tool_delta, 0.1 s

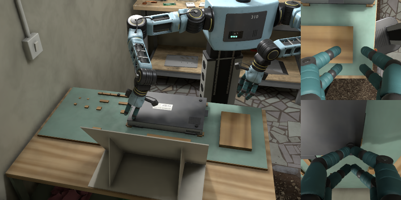R -114 852 1026, -36 93 8, -22 0 -98, 0, tips 18 -7 131, 19 8 130, -19 6 130, -19 -7 130. L 384 772 1057, -27 96 7, 22 -1 97, 33, tips 18 25 131, 19 -24 131, -19 -24 131, -19 24 131. Base. Camera 925, -2 60 80, 100 3 0

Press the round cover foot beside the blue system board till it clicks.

R500501501500500500500t501505498i500494498m500494497r500506497 L501499500500500500499t500500501i500500500m500499500r500499500 B500500500
